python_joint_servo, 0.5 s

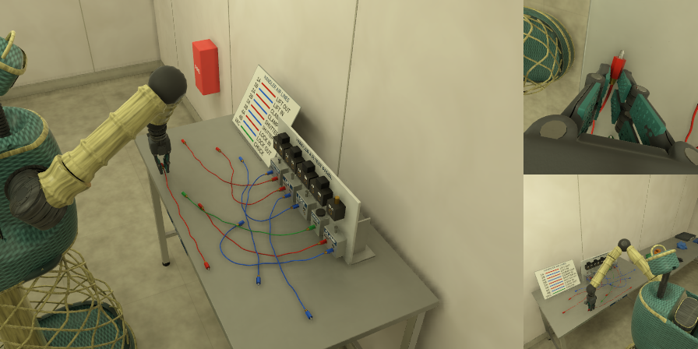R joints 124 3 48 112 -64 -45 6, 584 125 52, 1 0 -100, 98 -19 1, 13. Torso joints 645. Base. Camera 4 -1569 1368, 42 67 -61, 85 -53 0
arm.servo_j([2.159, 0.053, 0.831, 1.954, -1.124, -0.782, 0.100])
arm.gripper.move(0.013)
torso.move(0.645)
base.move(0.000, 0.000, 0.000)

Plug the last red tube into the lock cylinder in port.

arm.servo_j([2.252, 0.252, 0.707, 2.015, -1.094, -0.758, 0.252])
arm.gripper.move(0.000)
